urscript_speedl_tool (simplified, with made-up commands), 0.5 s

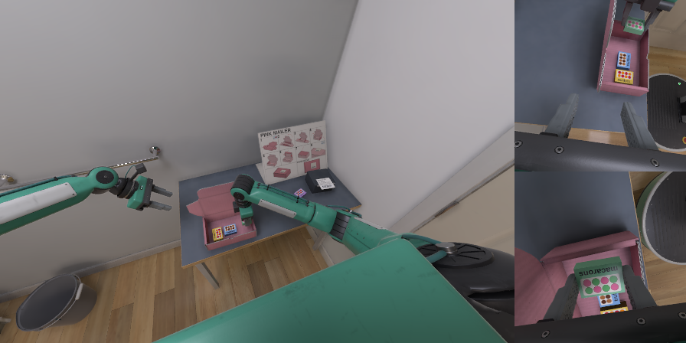R -49 677 380, 0 100 1, 24 1 -97, 55. L -339 548 376, 61 77 18, 28 0 -96, 55. Base. Camera 1555, 0 72 70, 100 0 0

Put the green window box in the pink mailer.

right: speedl(in_tool([-0.024, 0.002, 0.016, 0.00, 0.00, -0.08]), a=5)
right: rq_move(132)
left: speedl(in_tool([0.001, 0.000, 0.000, 0.00, 0.00, 0.00]), a=5)
left: rq_move(128)
set_base([0.000, 0.000, 0.000])
